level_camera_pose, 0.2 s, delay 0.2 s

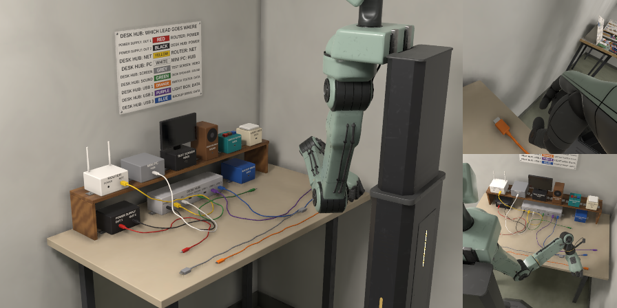R 438 939 2269, 13 95 29, 91 0 -41, 9, tips 22 36 129, 23 76 131, 8 52 89, -13 49 79. Base. Camera 1760, 0 32 95, 100 0 0
R609735817513595529591500459009t500500500i500500500m500500500r500500500 B500500500

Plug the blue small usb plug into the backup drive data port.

R609735818512595528591500459009t499500500 B577500499
